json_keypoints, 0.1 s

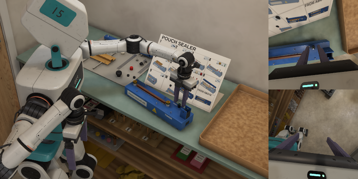R 261 -340 265, 0 0 -100, 0 -100 0, 128. L 608 216 96, 0 0 -100, 83 -56 0, 38. Base. Camera 581 -1134 1250, -12 77 -63, 98 18 3
{"right": {"points": [260.6, -339.6, 385.0, 260.6, -265.6, 265.0, 260.6, -413.6, 265.0]}, "left": {"points": [608.0, 216.4, 215.6, 632.4, 200.3, 95.7, 584.5, 232.6, 95.5]}, "base": [0.0, 0.0, 0.000]}

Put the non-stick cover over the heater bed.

{"right": {"points": [260.5, -339.7, 385.0, 260.5, -265.7, 265.0, 260.5, -413.7, 265.0]}, "left": {"points": [603.1, 219.5, 242.6, 628.2, 204.5, 122.7, 578.9, 234.6, 122.5]}, "base": [0.0, 0.1, 0.000]}
